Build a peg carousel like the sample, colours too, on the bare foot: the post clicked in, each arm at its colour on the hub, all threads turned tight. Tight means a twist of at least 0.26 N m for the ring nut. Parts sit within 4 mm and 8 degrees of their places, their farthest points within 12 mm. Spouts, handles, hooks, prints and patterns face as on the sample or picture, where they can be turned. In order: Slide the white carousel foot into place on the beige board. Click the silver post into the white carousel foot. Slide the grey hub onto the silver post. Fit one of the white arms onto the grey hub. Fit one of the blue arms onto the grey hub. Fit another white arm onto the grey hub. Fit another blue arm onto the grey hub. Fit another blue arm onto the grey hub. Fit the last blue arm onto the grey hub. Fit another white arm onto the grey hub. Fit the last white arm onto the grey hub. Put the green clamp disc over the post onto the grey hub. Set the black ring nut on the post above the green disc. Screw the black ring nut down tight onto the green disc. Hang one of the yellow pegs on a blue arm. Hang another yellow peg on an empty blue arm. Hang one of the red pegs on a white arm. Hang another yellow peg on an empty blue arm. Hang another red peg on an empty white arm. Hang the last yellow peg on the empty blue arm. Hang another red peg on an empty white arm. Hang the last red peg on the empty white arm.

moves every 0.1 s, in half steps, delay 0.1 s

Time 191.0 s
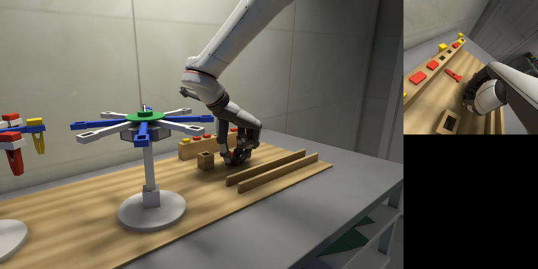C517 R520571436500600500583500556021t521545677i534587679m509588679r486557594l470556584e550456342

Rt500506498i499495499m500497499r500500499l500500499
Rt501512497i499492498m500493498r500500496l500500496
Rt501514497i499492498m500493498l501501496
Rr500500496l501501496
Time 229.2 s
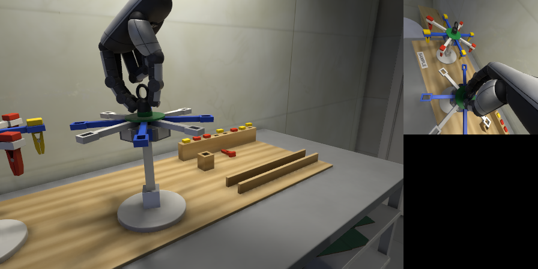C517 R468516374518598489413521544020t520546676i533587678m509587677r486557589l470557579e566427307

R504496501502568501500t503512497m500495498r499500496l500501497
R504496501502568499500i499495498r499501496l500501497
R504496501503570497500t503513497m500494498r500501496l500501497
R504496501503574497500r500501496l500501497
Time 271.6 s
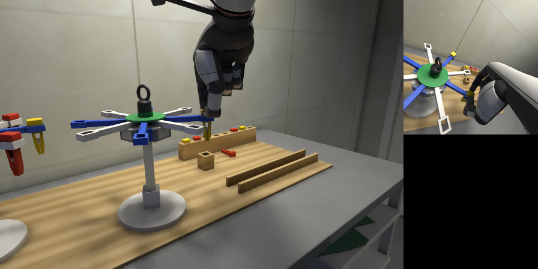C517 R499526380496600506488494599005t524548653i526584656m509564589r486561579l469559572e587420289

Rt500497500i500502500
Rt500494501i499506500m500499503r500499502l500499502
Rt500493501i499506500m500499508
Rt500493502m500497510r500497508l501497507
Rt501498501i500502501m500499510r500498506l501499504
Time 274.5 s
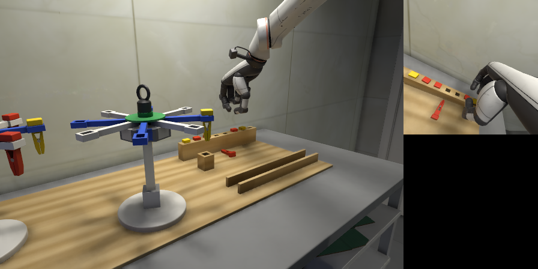C517 R525546478498600502452498588014t524542655i525592657m509561605r486558594l470556585e574459355

R506528523504498501500
R500526506
R500522500
R501512498
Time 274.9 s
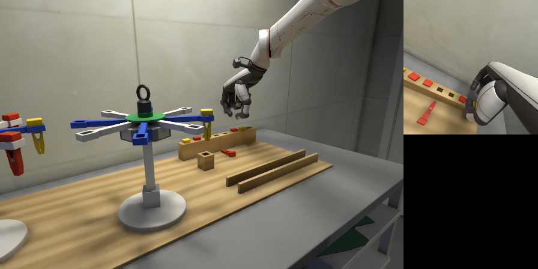C517 R526552483498600503451497587014t524542655i525592657m509561605r486558594l470556585e574463358

R501504498
hold
hold
hold
hold
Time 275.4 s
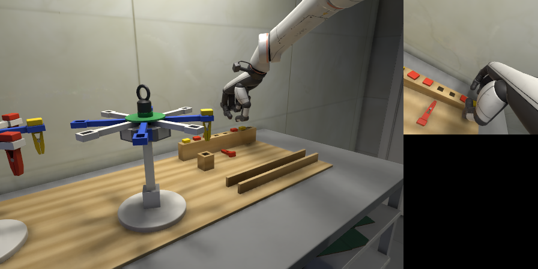C517 R526553483498600503451496587014t524542655i525592657m509561605r486558594l470556585e574463358

R501498496
hold
hold
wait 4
R501512498
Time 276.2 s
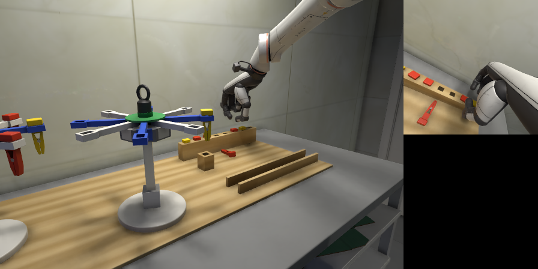C517 R526553483498600503451496587014t524542655i525592657m509561605r486558594l470556585e574463358

R501526496500502500500
R501536496
R501534496t500502500i500497500
R503530497t500501499i500498499
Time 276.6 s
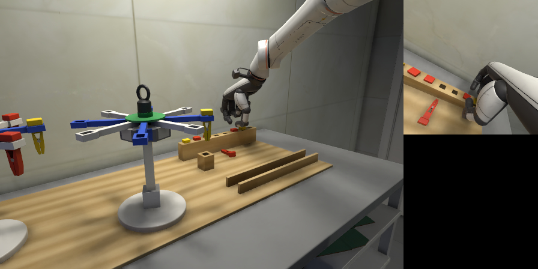C517 R526560483498600503452497588013t524542655i525591657m509561605r486558594l470556585e573465359

R502522499t500504498i500496498m500500497r500500497l500500498
R502514499t500504500i500496500m500501501r500499500l500499500
R501508498t501500500i500499500m500500501l501500500
R501502498t501503499i501496499m500500498r500500498l500501498
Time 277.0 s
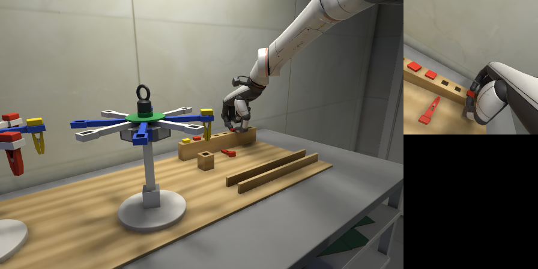C517 R526564483498600503452496588008t524546654i525587656m509562605r486557593l470555584e573466360

Rt500498500i500501500m500500501r500500501l500500501
Rt500501500i500498500m499500500r500501500l500500501
Rt500504499i500496499m500500497r500501497l501500498
Rt500508498i501493498r500500496
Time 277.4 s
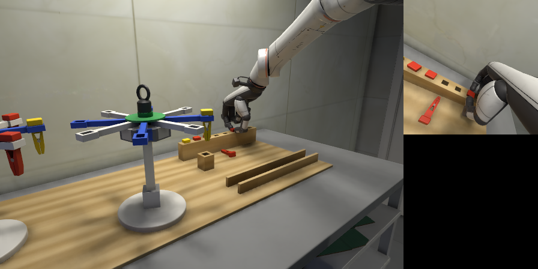C517 R526564483498600503452496588005t525547653i525585655m509561603r486558592l470556584e573466360

Ri501493498m500500495r500500496l501501496
Rt501506498i501493498m500500495r500500496l501501496
Rt501506498r500500496
Rt501507498i501493498m500500496r500501496l500501497
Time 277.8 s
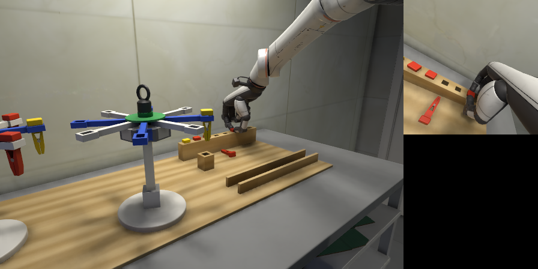C517 R526564483498600503452496588002t525549653i526583655m509561597r486557586l470557578e573466360

Rm500500496r500501496l500501497
Ri501492497m500500496r499501496l500501497
Rt501508497m500501496r499501496l500501497
hold
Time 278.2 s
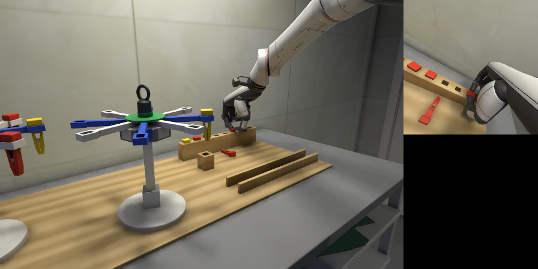C517 R526564483498600503452496588002t525549654i526583656m509562592r486558582l469558574e573466360

R501488498m500502498r500502498l500501498
R501464498
R501436498
R502414499r499502499
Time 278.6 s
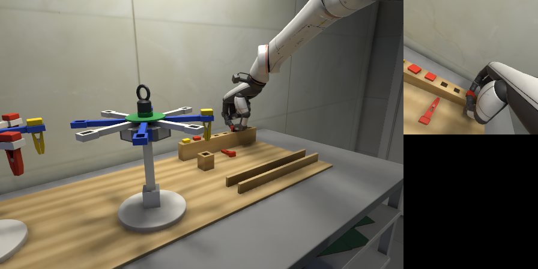C517 R526557482498600503452496588003t525549654i526583656m509564590r486560580l469559572e574464359

R502416494500498500500
R501434484498494499500
R501450463498486499500
R503458440500476500500
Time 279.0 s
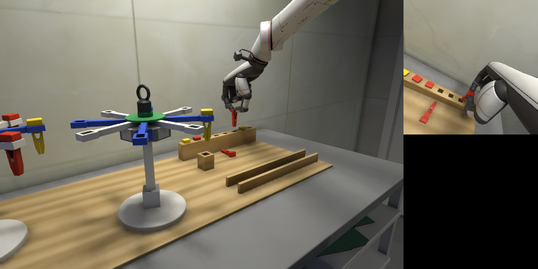C517 R526543479498600503447497585003t525549654i526583656m509564589r485561579l469559572e575456354

R504456418500466500500
R505450399498458499500
R504446390498454501500
R504444384498452501500
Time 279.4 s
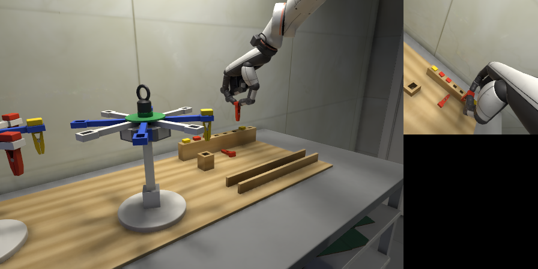C517 R527533458498600504425496566003t525549654i526583656m509564589r485561579l469559572e580442341

R504444384496452501500
R504444384494452500500
R502444382494450500500
R496446382496448501500
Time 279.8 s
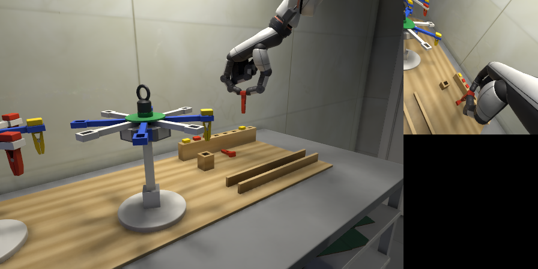C517 R527521433497600503407496536003t525549654i526583656m509564589r485561579l469559572e584431327

R488450381496446501500
R478454380494446498500
R467460381494444498500
R454466382494442500500
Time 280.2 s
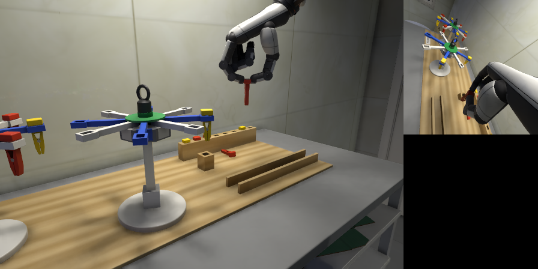C517 R521511405496600502400496491003t525549654i526583656m509564589r485561579l469559572e585426316

R445474385494442500500
R437478389494442498500
R432482392494442498500
R429484391494442500500
